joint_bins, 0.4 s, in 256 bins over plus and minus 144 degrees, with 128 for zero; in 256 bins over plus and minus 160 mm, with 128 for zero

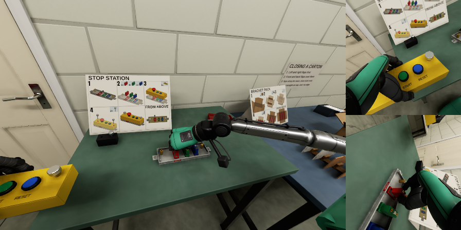R joints 88 82 -87 131 84 -39 -44, 453 -184 926, 50 -6 -86, 12 99 0, 1, tips 15 35 124, 16 58 125, 7 45 63, -10 42 56, -22 42 51. L joints 101 100 -81 141 91 -58 39, 383 233 1012, -6 -30 -95, -99 16 1, 68, tips 15 -5 125, 21 -88 125, 4 -88 125, -13 -88 122, -28 -89 108. Torso joints 227. Base. Camera 151 -33 1300, 78 -33 -53, -36 -93 5

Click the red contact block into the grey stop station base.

127 128 128 128 128 129 128 0 128 128 128 128 128 128 128 128 128 128 128 128 128 128 128 128 128 128 128 128 128 128 142 127 128 128 128 128 128 128 128 128 128 128 128 128 128 128 128 128 128 128
